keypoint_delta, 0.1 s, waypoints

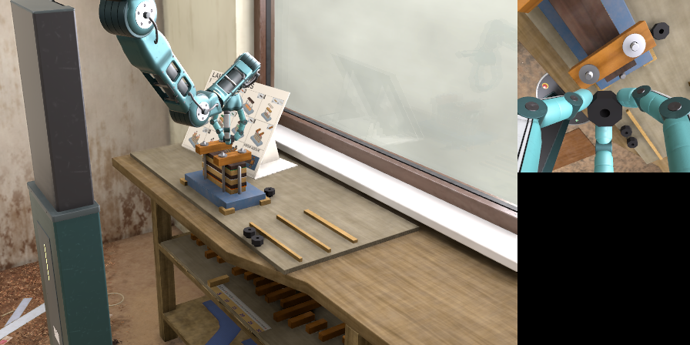R -97 686 2016, 0 100 0, 85 0 -52, 30, tips 0 -22 152, 21 12 152, -20 12 152. Base. Camera 926, 0 37 93, 100 0 0

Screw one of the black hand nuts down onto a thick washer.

R480520515509500489489501511t500511495i487494495m514490493 B500500500
